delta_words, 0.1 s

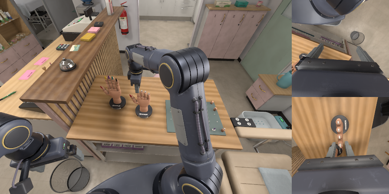R -47 511 502, 0 100 0, -8 0 -100, 29. L -273 447 103, 0 100 0, -96 0 -27, 110. Camera 738, 0 76 65, 100 0 0

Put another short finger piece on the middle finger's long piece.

R right 21 up 22 near 3 cw 4 L right 0
